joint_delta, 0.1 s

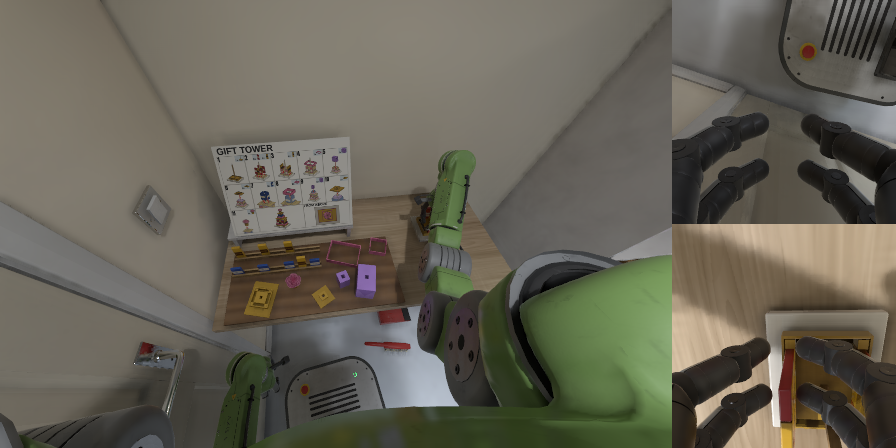R joints 32 23 30 56 115 150 92, 502 -477 937, -9 0 -100, 99 -12 -9, 16, tips 18 -16 147, 18 16 147, -18 16 147, -18 -17 146. L joints -4 -52 32 89 23 -81 38, 196 190 678, 0 0 -100, -98 -20 0, 21, tips 18 18 146, 18 -18 147, -18 -18 147, -18 18 147. Torso joints 761. Base. Head -14 53. Camera 104 -19 1599, 58 -14 -80, -24 -97 0

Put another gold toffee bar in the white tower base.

R483464603464430579408501t500500500i500501500m500500500r500500500 L501499500501500501498501t500500500i500500500m500500500r500500500 B500500500
